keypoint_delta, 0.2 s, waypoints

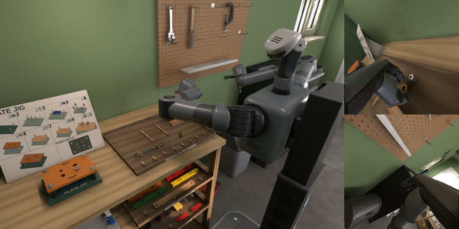R 484 546 1394, 30 93 20, 27 -29 92, 96, tips 17 -13 122, 29 106 123, 6 107 125, -18 107 121. L -13 640 1138, 0 100 0, 98 0 17, 33, tips 17 -22 123, 26 -71 125, 6 -71 125, -13 -40 66. Base. Camera 687, 1 49 87, 100 -1 0

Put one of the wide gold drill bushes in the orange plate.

R501501499499499501499499501t500500500i500500500m500500500r500500500 L499511500500500499500500500i500500500m500500500r500500500 B500500500
